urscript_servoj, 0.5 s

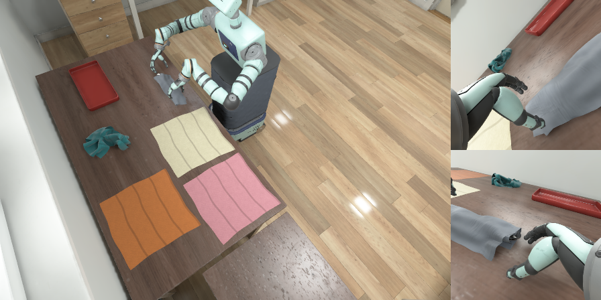R joints 39 55 -11 120 85 -82 82, 538 -183 826, -6 57 -82, 100 0 -7, 66, tips 13 0 105, 18 78 105, 3 79 106. L joints 82 49 -51 114 85 -113 112, 566 83 860, 0 -5 -100, -100 0 0, 66, tips 13 0 104, 17 -78 105, 3 -79 105. Torso joints 121. Base. Camera 942 1040 1965, -31 -38 -87, -82 56 5
servoj([0.6724, 0.9668, -0.1954, 2.0974, 1.4796, -1.4275, 1.4254]) # right
rq_move(46) # right
set_thumb([0.013, 0.000, 0.105]) # right
set_index([0.018, 0.078, 0.105]) # right
set_middle([0.003, 0.079, 0.106]) # right
servoj([1.4372, 0.8535, -0.8983, 1.9950, 1.4774, -1.9743, 1.9489]) # left
rq_move(46) # left
set_thumb([0.013, 0.000, 0.104]) # left
set_index([0.017, -0.078, 0.105]) # left
set_middle([0.003, -0.079, 0.105]) # left
set_torso([0.121])
set_base([0.000, 0.000, 0.0000])

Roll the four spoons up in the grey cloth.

servoj([0.6991, 0.9464, -0.2303, 2.1051, 1.4485, -1.4395, 1.4646]) # right
rq_move(45) # right
servoj([1.4374, 0.8536, -0.8984, 1.9961, 1.4775, -1.9746, 1.9499]) # left
rq_move(47) # left
